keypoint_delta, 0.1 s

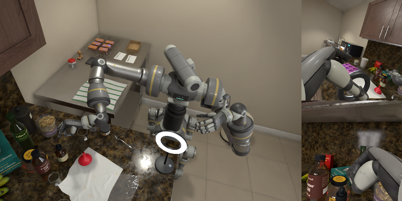R -346 784 549, -58 57 -58, -79 -58 21, 0, tips 18 37 67, 14 40 105, 5 36 63, -8 34 55, -19 32 50. L 275 636 571, -91 39 15, 29 34 89, 81, tips 13 10 103, 18 -89 104, 3 -89 105, -11 -90 102, -24 -88 86. Camera 969, 7 68 73, 100 -10 0

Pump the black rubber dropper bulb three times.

R500500500499500499499500499t500500500i500501500m500500501r500500500l500500501 L500500500
